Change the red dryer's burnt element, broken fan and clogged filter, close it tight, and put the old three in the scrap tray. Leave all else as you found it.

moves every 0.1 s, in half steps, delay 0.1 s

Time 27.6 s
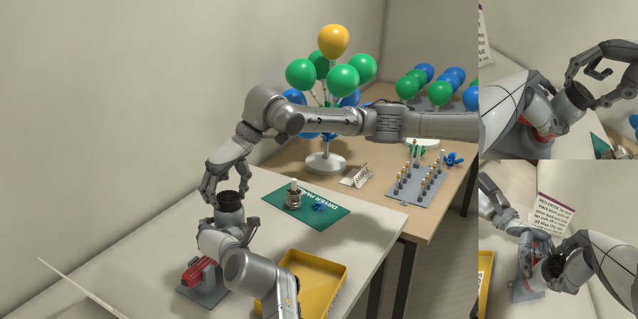C528 R486634459501600500408501460049t513518634i527583635m507584635r489544566e588608500 L485650455527531591596499472041t512488634i517409636m507453573r489457565e520660321

R502474498t504543486r500501497 L502504500t504457489m500500497r500499497
R504474501t504543486r500501497 Lt504457489m500500497
R504482501t504543486r500501497 L504504502t504457489m500500497r500499498
R502484500t504543486 Lt504457489m500499498
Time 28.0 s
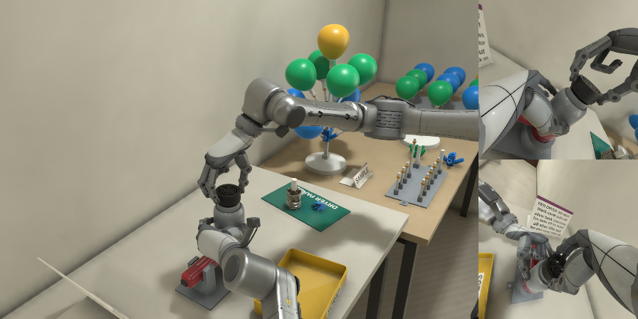C528 R487630459500600501408500460049t513518634i527583635m507584635r489545562e588606500 L485650455527531591596499472041t512488634i517409636m507453570r489456562e520660321

R502486500t504543486r500501499 Lt504457489m500499498r500499499
R504490501t504543486r500501499 L502504500t504457489m500499499r500498499
Rt504543486 Lt504457489
Rt505543486 Lt504457489
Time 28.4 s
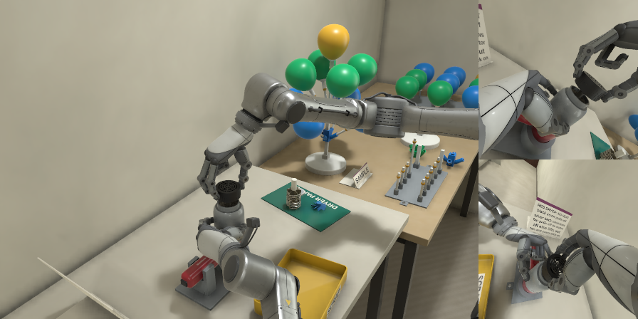C528 R487628459500600500408500460049t513518634i527583635m507584635r489546560e587604500 L485650455527531591596499472042t512488634i517409636m507452568r489453560e520661321

Rt505543486 Lt504457489
R502496500t505543486 Lt504457489
R501478504t505543486 Lt504457489
R502464514t505543486 L504502501t504457489
R500472548t505543486 Lt504457489
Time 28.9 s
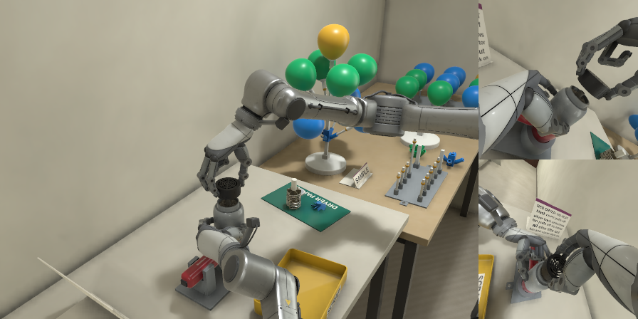C528 R486624460500600501408500460049t513518634i527583635m507584635r489546560e587602501 L485650455527531591596499472042t512488634i517409636m507452568r489453560e520661321

R501494583t505543486 L504500502t504457489
R501510603t505543486 Lt504457489
R500524607t505543486 Lt504457489
R502548595t505543486 Lt505457489
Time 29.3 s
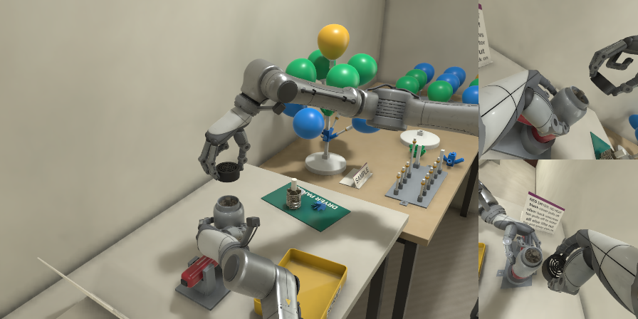C528 R486625477500600500408500460049t513518634i527583635m507584635r489546560e590601504 L485650455527531591596499472042t512488634i517409636m507452568r489453560e520660321

R502570575t505543486 Lt505457489
R502590547t505543486 Lt505457489
R501604522t505543486 Lt505457489
R501610506t505543486 Lt505457489
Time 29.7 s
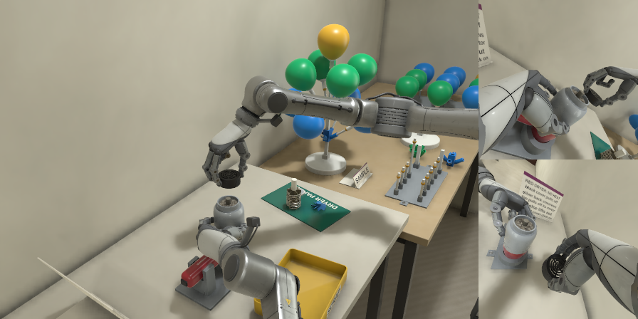C528 R486641491500600500408500460049t513518634i527583635m507584635r489546560e594607505 L485650455527531591596499472042t512488634i517409636m507452568r489453560e520660321

R502608500t505543486e506552485 Lt505457489
R504606499t505543486e504548484 Lt505457489
R504600499t505543486 Lt505457489
R502580500t505543486 Lt505457489
